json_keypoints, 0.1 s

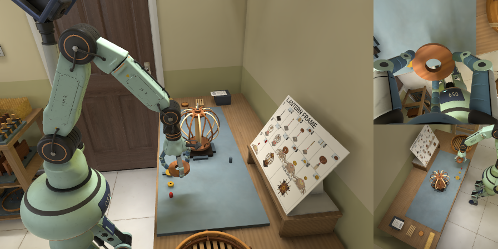R 402 -3 191, 4 0 -100, -74 -67 -3, 81, tips 0 -54 147, 39 22 146, -40 23 146. Base. Camera 408 -765 851, 4 85 -52, 100 -8 -5
{"arm": {"points": [397.2, -3.7, 311.3, 439.1, 30.7, 193.0, 364.9, -37.1, 189.7], "thumb": [0.0, -53.8, 146.6], "index": [39.4, 22.0, 146.1], "middle": [-39.9, 22.8, 146.2]}, "base": [0.0, 0.0, 0.000]}

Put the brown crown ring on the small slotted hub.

{"arm": {"points": [405.5, 24.4, 351.0, 441.8, 57.7, 233.6, 383.5, -4.8, 229.0], "thumb": [0.0, -39.6, 145.6], "index": [21.2, 12.5, 142.0], "middle": [-22.0, 12.8, 142.2]}}
